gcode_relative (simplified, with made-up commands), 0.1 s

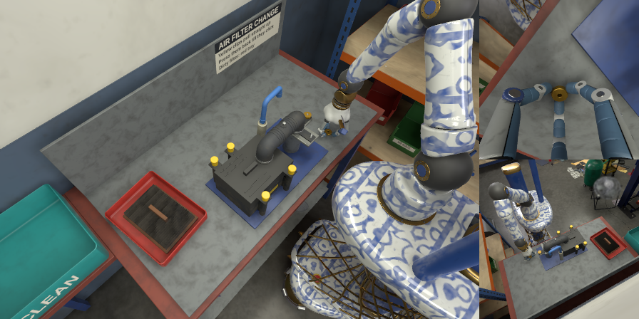R 382 -156 847, 1 -1 -100, 97 26 0, 27, tips 0 -22 146, 18 10 147, -18 11 147. Base. Camera 161 575 1725, 36 -39 -85, -73 -69 1

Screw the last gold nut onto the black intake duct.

G91 G1 X0.0 Y0.0 Z0.0 A0.0 B0.0 C0.0 S17.4
M100 (thumb) 0.0 1.0 0.0
M100 (index) -1.0 0.3 0.0
M100 (middle) 1.1 -0.7 0.8
